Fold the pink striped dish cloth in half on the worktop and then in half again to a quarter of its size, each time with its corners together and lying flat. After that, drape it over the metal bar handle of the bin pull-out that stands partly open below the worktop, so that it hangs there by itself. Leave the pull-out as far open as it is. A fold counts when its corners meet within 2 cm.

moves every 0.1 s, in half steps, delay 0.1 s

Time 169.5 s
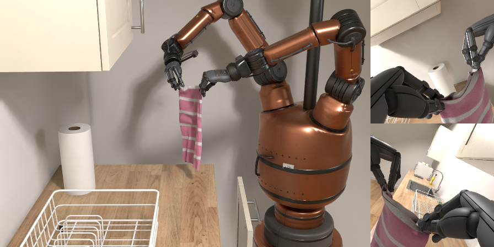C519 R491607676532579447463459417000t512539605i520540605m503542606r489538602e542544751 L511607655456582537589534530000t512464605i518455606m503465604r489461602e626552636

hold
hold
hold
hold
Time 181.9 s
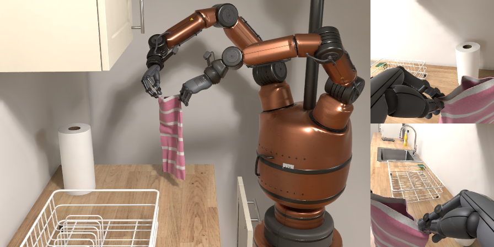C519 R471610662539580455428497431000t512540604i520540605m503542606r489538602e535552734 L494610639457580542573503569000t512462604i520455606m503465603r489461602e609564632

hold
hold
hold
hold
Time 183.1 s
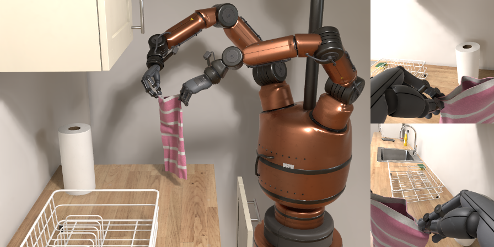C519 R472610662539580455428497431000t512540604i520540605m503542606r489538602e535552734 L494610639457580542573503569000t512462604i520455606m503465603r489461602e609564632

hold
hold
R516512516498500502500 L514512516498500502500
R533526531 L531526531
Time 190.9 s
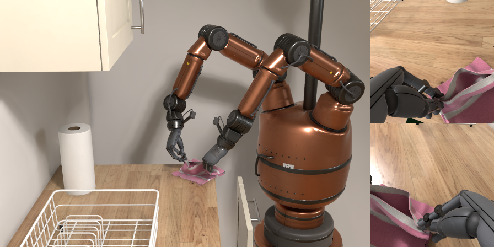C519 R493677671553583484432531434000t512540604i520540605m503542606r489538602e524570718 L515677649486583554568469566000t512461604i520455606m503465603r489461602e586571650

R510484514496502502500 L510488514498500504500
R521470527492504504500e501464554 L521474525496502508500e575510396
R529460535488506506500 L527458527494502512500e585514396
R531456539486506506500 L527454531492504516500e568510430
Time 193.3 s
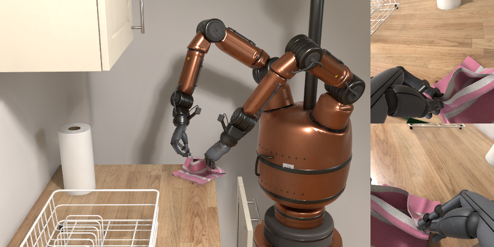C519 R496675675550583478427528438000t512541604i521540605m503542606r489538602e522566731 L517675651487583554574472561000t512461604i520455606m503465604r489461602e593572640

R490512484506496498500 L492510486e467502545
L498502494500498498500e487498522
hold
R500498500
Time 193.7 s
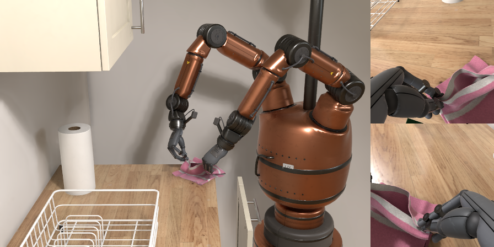C519 R494678673552583482429531437000t512541604i521540605m503542606r489538602e523569723 L515677649488583555571469563000t512461604i520455606m503465604r489461602e587572649

L500500500
hold
hold
R494506492506498496500 L496510496502500492500
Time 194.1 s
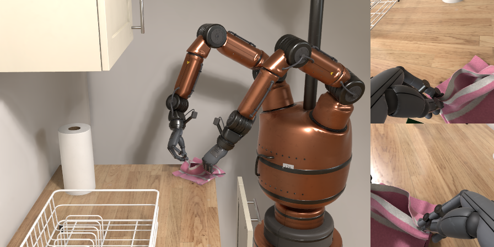C519 R494678672552583482429531437000t512541604i521540605m503542606r489538602e523569723 L515677649488583554571469563000t512461604i520455606m503465604r489461602e587572649

R488516484514494494500 L488518490504500486500
R483522480518492494500 L482520486506498484500
R483520480518492494500 L486520484506498482500
R488518482518492494500 L490518486506500482500
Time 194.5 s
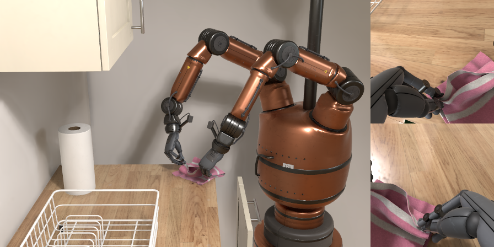C519 R491681670556582492433540437000t512541604i521540605m503542606r489538602e524574714 L513681646496582557567460562000t512461604i520455606m503465604r489461602e579576659

R488516484516494494500 L490518490506500484500
R488516484514494494500 L490518490506500486500
R490516486514494494500 L490516490506500486500
R494508492 L496510494504500490500
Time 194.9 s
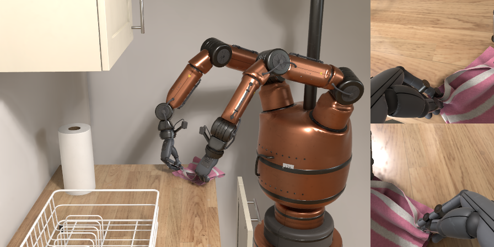C519 R489685666561579505439551439000t512541604i521540605m503542606r489538602e526582704 L511685644506579560562449560000t512461604i520455606m503465604r489461602e573585664

R498502498504500500500 L500502498
hold
hold
hold
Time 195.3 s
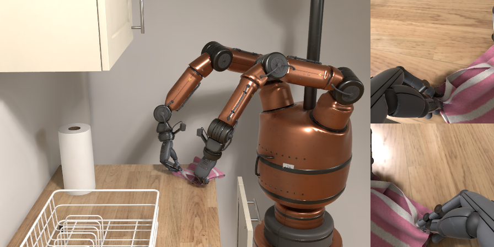C519 R488685666561579508439553441000t512541604i521540605m503542606r489538602e526586701 L511685644509578561560447560000t512461604i520455606m503465604r489461602e571588664

R500498500 L498498500t503482492i496517493
R500494500t502511495i496493497m500497497r500505500 L498494500t502490496i497511496m500498500r500496501
R498492498t501494500i498505500m500507499r498515502 L500494498t501505500i498498499m500488502r499488501
R498494496t501484501i498515501m500512499r500517500 L498494496t501516500i499489500m499483502r499485501
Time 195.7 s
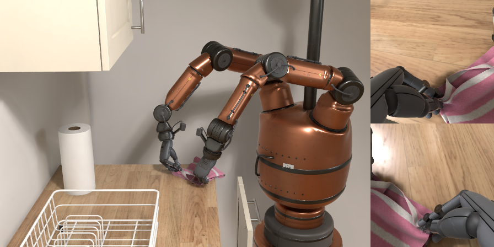C519 R488685666561579508439553441000t511541604i520541605m503543606r489540602e526585701 L510685644509578561560447560000t511461604i520455606m503464604r489459603e572588664

R498494496t503480500i499513500m500513500r501511500 L498494496t501518500i499490498m500482502r500486499
R496492496t503481499i499515498m501510499r501507499 L496492496t500518500i498488497r501492499
R490490494496498502500t501492500i499508499m501504500 L494488490498500502500t500507500i499494499m501493500r501496499
R484490490494498504500t500498500i500504500 L490486484494500504500i500498500
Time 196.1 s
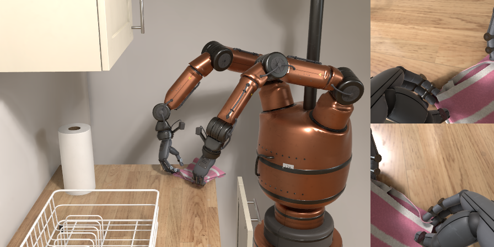C519 R487683665561579508439553441022t513521604i518555605m503557605r489555603e527585701 L509683642509579561560447560022t512479604i518443605m503446605r489444602e572588664

R480486489492500506500i500500501m500499500 L487484480492500506500t500499501r500499500
R480484489490500510500 L488482482490500510500i500501500
R484476492486500516500t500501500 L492476484484502514500t500499500
R488472500483500522500 L498470492478502519500
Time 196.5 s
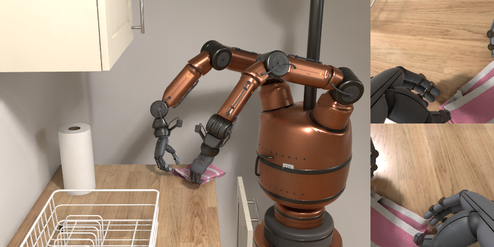C519 R483681662556583503437545437023t513521604i518557606m504557605r489557602e526585703 L506680638504583556563455563023t512479605i518443605m503443605r489443602e572587664

R492468504479500525500 L502466496475500521500
R494468508479500525500 L504468498475500521500
R496472508481500523500 L504474498478502519500
R496476506485500520500e486470560 L504478498480502517500
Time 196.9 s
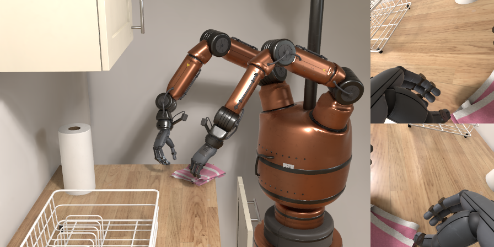C519 R480675663542590491431525432022t513522604i518557606m503557605r489557602e525575711 L506674637492591542569474568022t513478604i518443605m503443605r489443602e577576664

R498486502e489486538 L502486500
Re496496514 L500494500496500502500
hold
L500500500
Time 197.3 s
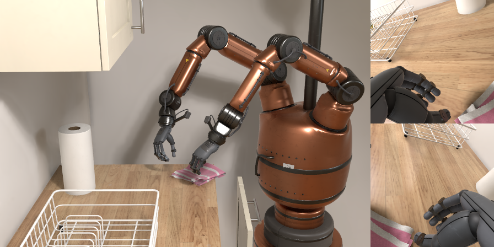C519 R480672663534593485429514431022t513522604i518557606m503557605r489557602e523571719 L506672636486593533571486569022t513478604i518443605m503443605r489443602e581571659

R502498502498498502500r500501500
R504498508494494504500
R504498518488488508500t500499500i500501500m500501500
R507498526484482512500
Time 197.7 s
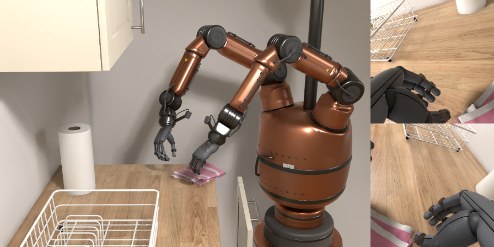C519 R480672664532593483431511428022t513522604i518557606m503557605r489558602e522571722 L506672636486593534571486569022t513478604i518443605m503443605r489443602e581571659

R509496532480480515500r500501500
R511496532478478517500m500501500
R511496532478476517500t500499500i500501500m500501500r500501500
R511496532478476517500
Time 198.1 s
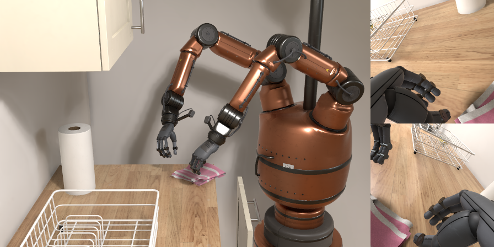C519 R482672670525593474443493418024t513521604i518558606m503558605r489558602e516573739 L506672636486593534571486569022t513478604i518443605m503443605r489443602e581571659

R509496532476476517500t500499500i500501500m500501500r500501500
R509498532476476517500
R511500532478476517500t500499500i500501500m500501500r500501500
R511500532478476515500m500501500
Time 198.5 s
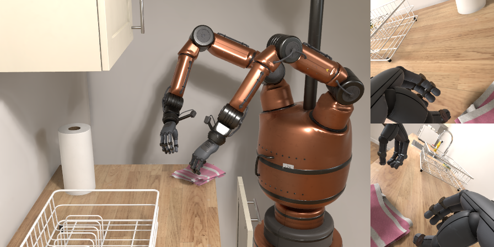C519 R484671677519591463461472412026t513520604i518559606m503559605r489559602e513577752 L506672636486593534571486569022t513478604i518443605m503443605r489443602e581571659

R511502530478476513500t500498500i500501500m500501500r500501500
R511504528476476513500i500501500m500501500
R511506526476476511500i500501500m500501500r500501500
R509506524476476509500
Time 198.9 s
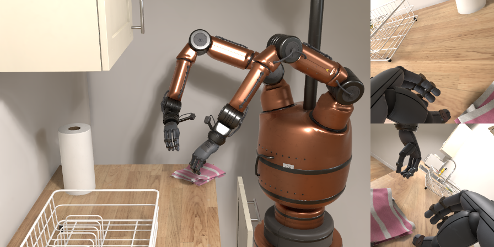C519 R486672682517586453478456413029t513519604i518560606m503560605r489560603e512582758 L506672636486593534571486569022t513478604i518443605m503443605r489443602e581571659

R511508522476476507500t500499500i500501500m500501500r500501500
R513510520476476507500
R512512518476474505500t500499500i500501500m500501500r500501500
R512514516476474503500
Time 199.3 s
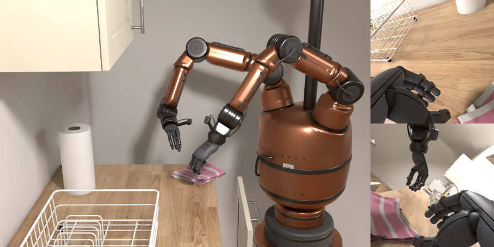C519 R489673687523577440499439421031t513518604i518561606m503561605r489561603e509591762 L506672636486593534571486569022t513478604i518443605m503443605r489443602e581571659

R512514514476474503500i500501500m500501500r500501500
R512516512476474501500
R512518512478474501500t500499501m500501500
R512518510478474501500
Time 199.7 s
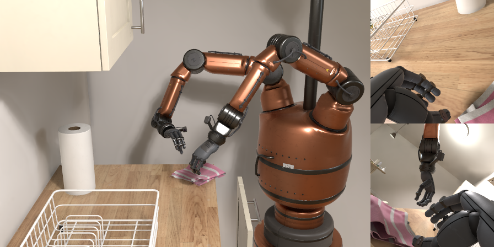C519 R491676689533567434513427433032t513517604i518562606m503562605r489562603e506603761 L506672636486593534571486569022t513478604i518443605m503443605r489443602e581571659

R512516510476474499500t500499500i500501500r500501500
R512516508476474499500
R512518508478474499500t500499500m500501500
R512516508480478499500t500499500
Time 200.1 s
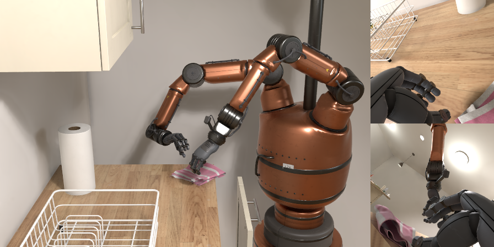C519 R495679691547555431524417450034t512516605i518563606m503563605r489563603e506617757 L506672636486593534571486569022t513478604i518443605m503443605r489443602e581571659

R510512506484482500500
R506506504
hold
R500498500500500500500
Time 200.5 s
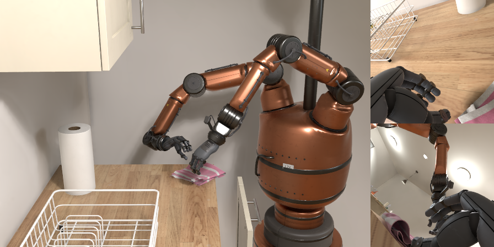C519 R497682693556547432530412463035t512516605i518563606m503563605r489563603e506627753 L506672636486593534571486569022t513478604i518443605m503443605r489443602e581571659

hold
hold
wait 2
R504500500m500499500 L496500502496510498500t500501500r500499500
R506500500502500502500t500501500i500499500 L490500506492520496500t500502500i500498500m500498500r500498500
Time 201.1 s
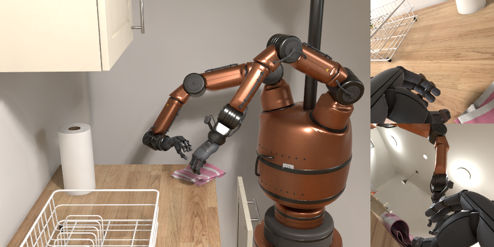C519 R497682692556547432530412463035t512515605i518563606m503563605r489563603e506627753 L506672636486593534571486569022t513478604i518443605m503443605r489443602e581571659

R506500500504498504500 L484500508490528496500
R506498500506498506500t500502500i500498500r500499500 L480500511490532496500t500502500i500498500m500498500r500498500e484516514
R508500500506500506500t500501500i500499500m500499500 L480500509488534494500e482518518
R508500500506500504500t500502500i500499500 L480500511488534494500t500502500i500498500m500498500r500498500
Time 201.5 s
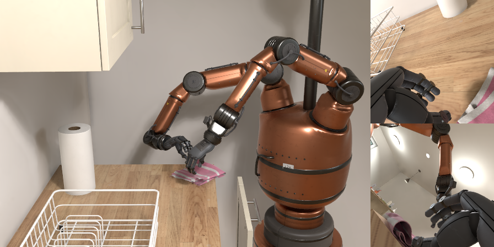C519 R498682692556550433532413462034t512516605i518562606m503563605r489563603e506625753 L504672637493595530581488558026t512480604i518441605m503442605r489441602e579574662

R508500500506498504500t500501500m500499500 L482502510488534494500
R508500498506498506500t500501500i500499500r500499500 L480500509488534494500t500502500i500498500m500498500r500498500
R508500498506498506500m500499500 L480500509488534494500
R508498500504498504500t500501500i500499500r500498500 L482500510488534494500t500502500i500498500m500498500r500498500
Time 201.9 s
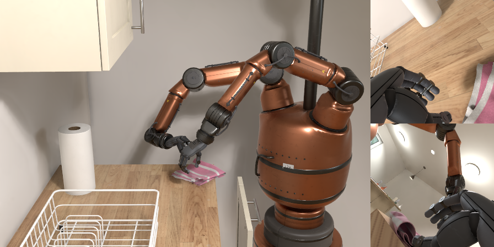C519 R499682692554555436535416458031t513518605i518561606m503562605r489562603e506621753 L500672639504598521592488536029t512482604i518440605m503440605r489439602e576578664

R508500500504500504500m500499500 L482502510488534494500
R508500500506500506500i500499500 L482502510488534494500t500503500i500498500m500498500r500498500
R508500500506498506500t500501500m500499500 L482500510488534494500m500498500r500498500
R508498500506498504500i500499500r500499500 L482500510488534494500t500503500i500498500m500498500r500498500
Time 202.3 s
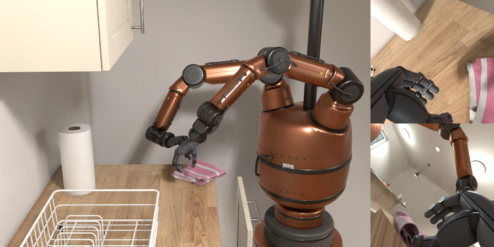C519 R501683692552559439538419455029t513518605i518560606m503561605r489560603e505617753 L496673641513599510598486512033t512483604i518438605m503438605r489437602e573583665

R508500500506498504500t500501500m500499500 L482500510488534494500r500498500
R510500498504498506500t500502500i500499500 L484502510488532494500i500498500m500498500r500498500
R514500492504500504500t500501500m500499500e500488506 L486502508490528496500
R518498488504500502500 L490500506492522498500
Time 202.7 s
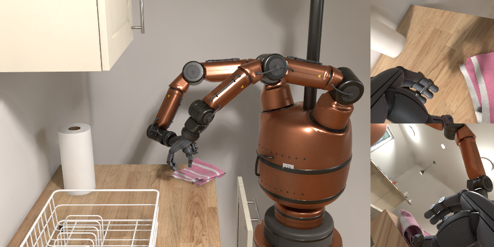C519 R503683692551564442543423452027t513519605i518559606m503560605r489559603e505614753 L492673643519598495597481486038t512486604i518435605m503435605r489435602e571590666

R520500483502500502500 L494500504
R520500481
R520500481 L500500500500500500500
R520498481
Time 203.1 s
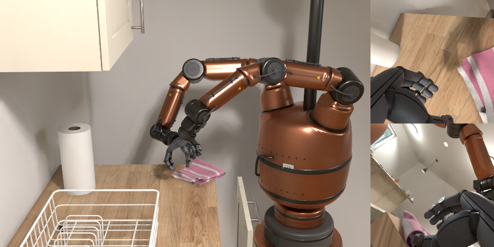C519 R507683689550566443544425451026t513520605i518558606m503559605r489559603e505612753 L490673644519598489595479477039t512486604i518435605m503434605r489434602e570592666

hold
hold
R500500500
hold
hold
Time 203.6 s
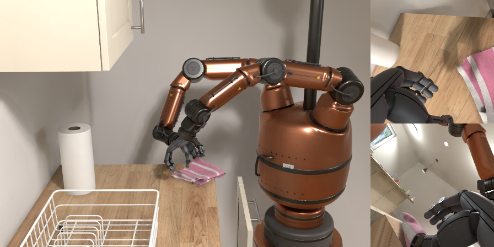C519 R509683686550566443543425451026t513520605i518558606m503559605r489559603e505611752 L490673644519598489595479477039t512486604i518435605m503434605r489434602e570592666

hold
R498498492
R494496482502502500500
R491496476502502502500
R489498476500504502500
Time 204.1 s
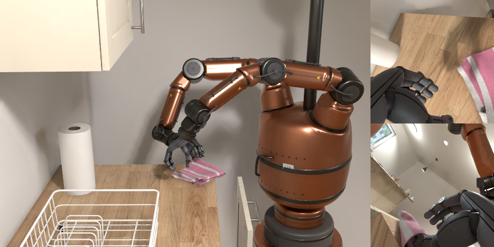C519 R508683684549566443543425450026t513520605i518558606m503559605r489559603e505611750 L490673644519598489595479477039t512486604i518435605m503434605r489434602e570592666

R487498476500504502500
R485498476498506504500
R485498476498506504500
R483498476498506504500
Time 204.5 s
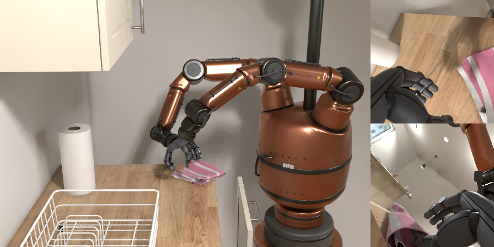C519 R505683679546567442543426449026t513520605i518558606m503559605r489559603e505612748 L490673644519598489595479477039t512486604i518435605m503434605r489434602e570592666

R481500476498508504500
R481502476498508504500
R479502479498506504500
R481502478498506504500
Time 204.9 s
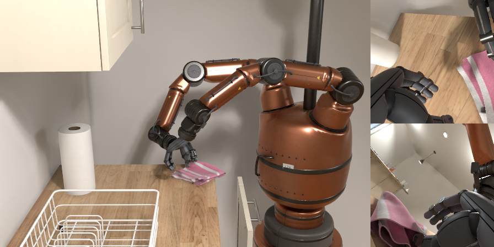C519 R500683673541568438543426448026t513520605i518558606m503559605r489559603e505613746 L490673644519598489595479477039t512486604i518435605m503434605r489434602e570592666

R481504478498508506500
R483504480498506506500
R490500488
hold
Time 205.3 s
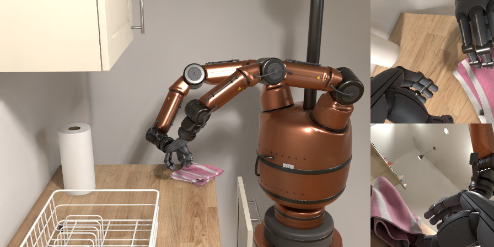C519 R497684669536568436543427447026t513520605i518558606m503559605r489559603e505615743 L490673644519598489595479477039t512486604i518435605m503434605r489434602e570592666

R500500500500502500500
hold
hold
R492498488498506504500 L508496490500496502500
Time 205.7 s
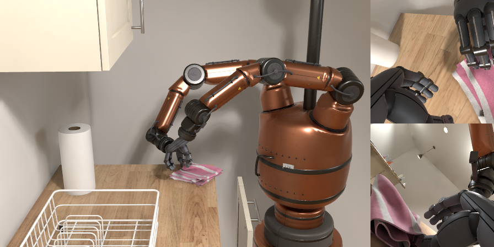C519 R496684669535568436543427446026t513520605i518558606m503559605r489559603e505616743 L490673644519598489595479477039t512486604i518435605m503434605r489434602e570592666

R481498474496512510500e500502502 L515490480498492504500
R475500465494516514500e500506500 L521486473498488506500
R473500461492520516500e500506500 L523486471498486508500
R477500465494518514500e500504500 L521488473498486508500
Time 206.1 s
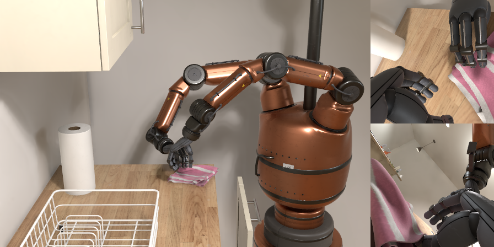C519 R491684663524568431543429445026t513520605i518558606m503559605r489559603e505616743 L494672639516598490597482484040t512486604i518435605m503434605r489434602e572588665

R481498474496512510500 L515490480498490506500
R490500486498508506500 L508494490498494502500
hold
hold
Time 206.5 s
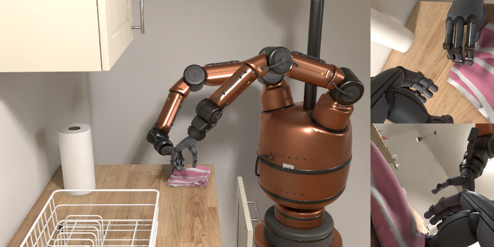C519 R488684658513568428543430443026t513520605i518558606m503559605r489559603e505617743 L496670636513599490599486490040t512486604i518435605m503434605r489434602e574582663

L502500500
Rt500501500m500499500r500499500 L500502502t501501500
R502502502498500506500 L488514510498494496500
R504506502496500514500i500498500r500496500 L479528523496488492500i500499500r500499500
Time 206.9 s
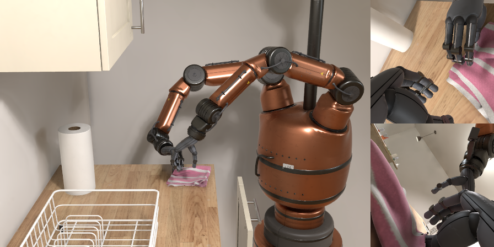C519 R488684658513568427544431443026t513520605i518558606m503558605r489559603e505617743 L496670636514598489599485491040t512487604i518435605m503434605r489434602e574582664

R502508504494500518500t500501500i500499500m500499500r500499500 L471538531494486490500t500501500
R502508504496502518500t500501500i500498500r500497500 L471540533494486490500m500499500
R504508502496502514500m500499500r500501500 L475540529496488492500
R504504500496500512500 L481536523496490494500
